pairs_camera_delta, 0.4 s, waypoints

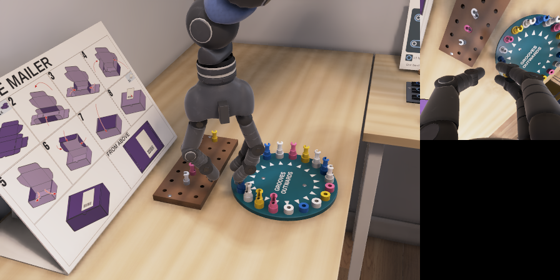R 26 50 785, 9 83 55, 98 -15 8, 21, tips 0 -22 176, 15 21 178, -15 21 179. Base. Camera 538, -5 -85 -53

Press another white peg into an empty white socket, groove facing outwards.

position x=-74 y=-10 z=+36 rotation rx=+2.1 ry=+19.4 rz=+10.7 grip=+1 thumb thumb_x=+0 thumb_y=+0 thumb_z=+0 index index_x=+0 index_y=+0 index_z=-1 middle middle_x=+0 middle_y=+0 middle_z=+0 | base forward=+0 left=+0 turn_left=+0.0
